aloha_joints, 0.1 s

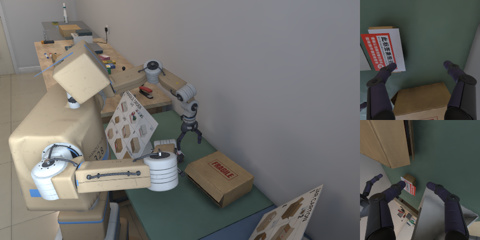R joints 100 8 -110 102 -32 -12 -35, 393 83 896, 21 61 -76, -74 -40 -53, 45, tips 0 -40 146, 0 22 147. L joints 111 23 -122 79 -68 18 -10, 487 267 889, 7 2 -100, 91 40 7, 104, tips 0 60 146, 0 -60 146. Torso joints 454. Base. Camera 302 -856 1684, 10 86 -50, 100 -8 5
[1.946, 0.395, -2.132, 1.380, -1.185, 0.317, -0.179, 0.82, 0.000, 0.060, 0.146, 0.000, -0.060, 0.146, 1.750, 0.135, -1.923, 1.788, -0.561, -0.204, -0.607, 0.36, 0.000, -0.040, 0.146, 0.000, 0.022, 0.147, 0.454, 0.000, 0.000, 0.000]

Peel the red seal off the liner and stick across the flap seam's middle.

[1.933, 0.401, -2.136, 1.382, -1.178, 0.305, -0.179, 0.82, 0.000, 0.060, 0.146, 0.000, -0.061, 0.147, 1.685, 0.064, -1.934, 1.786, -0.464, -0.373, -0.658, 0.25, 0.000, -0.028, 0.146, 0.000, 0.018, 0.147, 0.455, 0.000, 0.000, 0.000]
